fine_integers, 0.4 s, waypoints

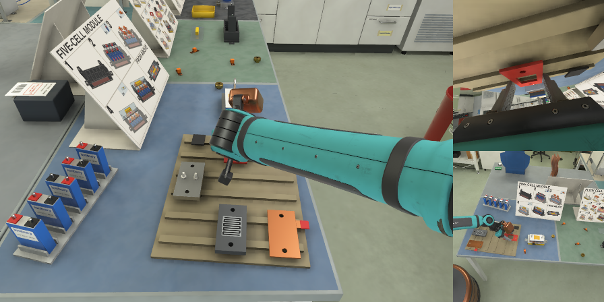R 304 -669 32, -14 -70 -69, 98 -19 0, 57. Base. Camera 424 -61 541, -12 -75 -65, -99 14 2
30375,-66929,3216,19391,15956,-8265,5710,0,0,0

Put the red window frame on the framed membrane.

30239,-67739,6547,19392,15960,-8267,5118,0,0,-1
